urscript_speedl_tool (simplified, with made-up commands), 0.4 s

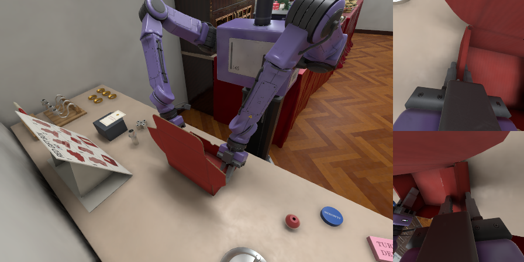R -114 541 528, 22 93 -30, -72 37 59, 33. L 52 585 379, -34 84 -43, -77 1 64, 14. Base. Camera 1393, -6 67 74, 100 9 0

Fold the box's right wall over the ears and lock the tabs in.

right: speedl(in_tool([0.008, 0.006, 0.017, -0.39, 0.47, -0.13]), a=5)
right: rq_move(170)
left: speedl(in_tool([0.000, 0.000, 0.000, 0.00, 0.00, 0.00]), a=5)
left: rq_move(221)
set_base([0.000, 0.000, -0.002])
